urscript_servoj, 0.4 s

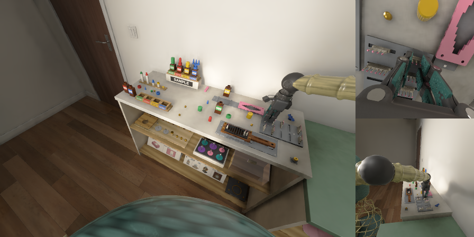R joints 121 54 44 97 -74 -68 -38, 766 -417 37, 1 0 -100, 94 -34 1, 20. Torso joints 592. Base. Head 10 45. Camera 131 12 592, 69 12 -71, 17 -99 0
servoj([2.1122, 0.9384, 0.7601, 1.6848, -1.2905, -1.1892, -0.6629])
rq_move(210)
set_torso([0.592])
set_base([0.000, 0.000, 0.0000])
set_head([0.1682, 0.7909])

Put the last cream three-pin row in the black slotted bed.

servoj([2.1539, 0.9283, 0.7803, 1.7674, -1.2891, -1.2169, -0.5747])
rq_move(233)
set_base([0.000, 0.000, 0.0003])
